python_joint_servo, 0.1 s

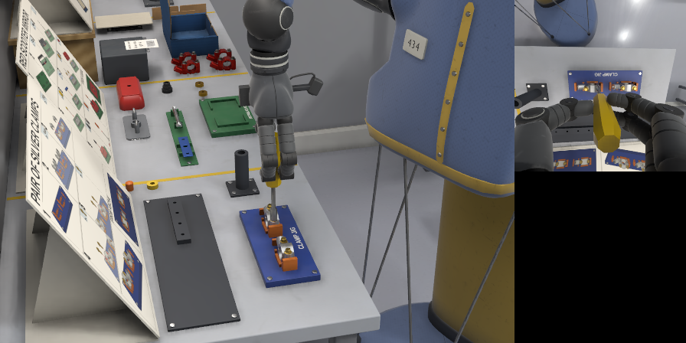R joints 125 23 -107 128 -64 21 134, 552 17 134, 2 7 -100, 47 88 7, 17, tips 0 -20 158, 15 19 160, -15 20 160. Torso joints 515. Base. Camera 1287 977 813, -52 -70 -49, -80 60 -2
arm.servo_j([2.186, 0.395, -1.870, 2.231, -1.122, 0.371, 2.341])
arm.gripper.move(0.017)
arm.move_thumb(0.000, -0.020, 0.158)
arm.move_index(0.015, 0.019, 0.160)
arm.move_middle(-0.015, 0.020, 0.160)
torso.move(0.515)
base.move(0.000, 0.000, 0.000)

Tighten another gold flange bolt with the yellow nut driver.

arm.servo_j([2.183, 0.397, -1.871, 2.233, -1.120, 0.369, 2.332])
arm.gripper.move(0.014)
arm.move_thumb(0.000, -0.021, 0.158)
arm.move_index(0.015, 0.020, 0.160)
arm.move_middle(-0.015, 0.021, 0.160)
